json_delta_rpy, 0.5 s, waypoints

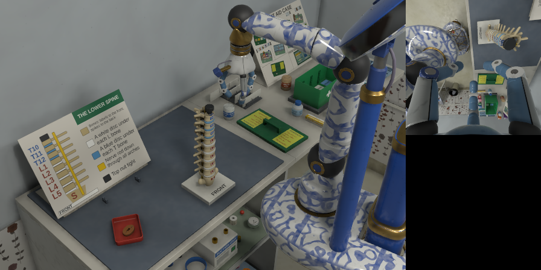R 351 33 1235, -1 0 -100, 69 -72 0, 44, tips 0 -30 146, 26 14 146, -26 16 146. Base. Camera -268 1214 2102, 43 -67 -61, -85 -53 -1

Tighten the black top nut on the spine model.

{"done": true}
